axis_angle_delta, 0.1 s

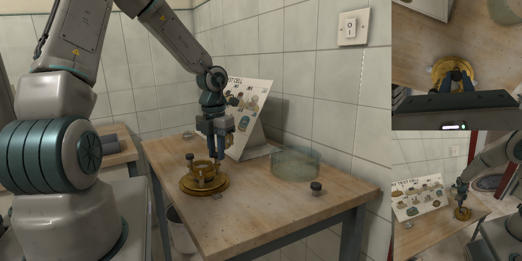R 375 290 81, 0 0 -100, 59 -81 0, 24. Base. Camera 225 -374 372, 13 95 -30, 98 -17 -9

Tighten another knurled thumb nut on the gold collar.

position: 0.1 -0.1 0.1; rotation: -0.49 -0.23 -0.84 0.9; gripper: 1.6
base: 0.0 0.0 0.0
